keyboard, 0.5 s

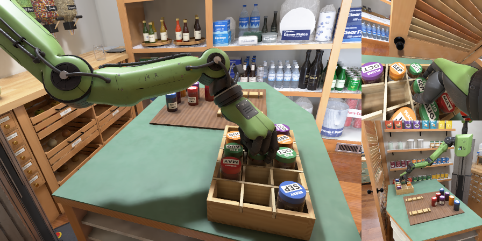R 152 318 425, 12 99 9, 58 0 -81, 26, tips 16 19 124, 15 74 125, 7 45 63, -10 43 56. Base. Camera 1293, -4 46 89, 100 8 0

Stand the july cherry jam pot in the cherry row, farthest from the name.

> r16 w1 e2 z9 thumb -1 -6 0 index 0 7 0 middle 0 -1 6 ring 0 -1 5
